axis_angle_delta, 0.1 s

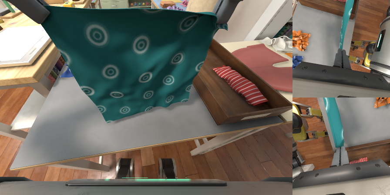R 325 -122 300, -1 8 -100, 99 17 0, 2. L 280 137 316, 9 -52 -85, -98 -17 0, 2. Base. Head 0 53. Camera 114 0 351, 61 0 -80, 0 -100 0

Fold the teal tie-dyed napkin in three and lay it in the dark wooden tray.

right rotation: -0.19 0.97 0.17 0.1; gripper: 0.5
left position: 0.0 0.0 0.0; rotation: -0.98 -0.14 -0.14 0.1; gripper: 0.0
base: 0.0 0.0 0.0
